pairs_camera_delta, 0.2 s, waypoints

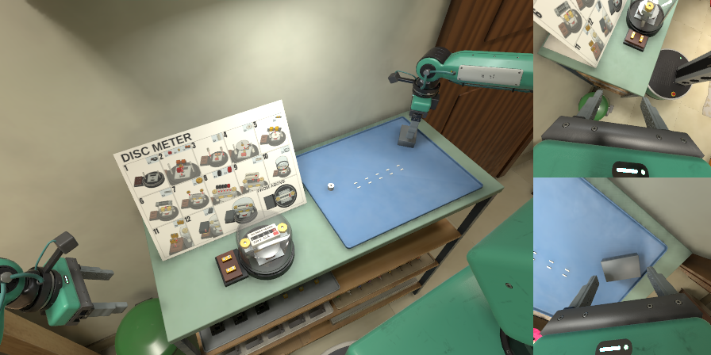R 457 -167 1012, 7 64 77, 36 -73 58, 90. L -304 223 633, 47 31 83, 59 59 -55, 71. Base. Camera 763, -7 -64 -76

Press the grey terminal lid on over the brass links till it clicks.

R: position x=+0 y=+4 z=+5 rotation rx=+0.0 ry=-0.3 rz=-0.2 | L: position x=+0 y=+0 z=+0 rotation rx=+0.1 ry=+0.0 rz=+0.4 grip=-1 | base forward=+0 left=+0 turn_left=+0.0
